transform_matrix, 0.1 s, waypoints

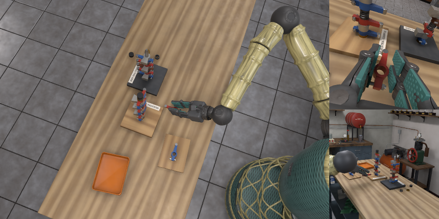R 774 -77 91, 87 -2 -49, -2 -100 0, 26. Camera 689 436 1364, 9 -36 -93, -94 -35 4
matrix: 0.492 -0.022 0.870 0.774 -0.012 -1.000 -0.019 -0.077 0.871 -0.001 -0.492 0.091; gripper: 0.026

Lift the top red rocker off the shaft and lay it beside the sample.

matrix: 0.503 -0.019 0.864 0.760 -0.004 -1.000 -0.019 -0.054 0.864 0.006 -0.503 0.037; gripper: 0.000
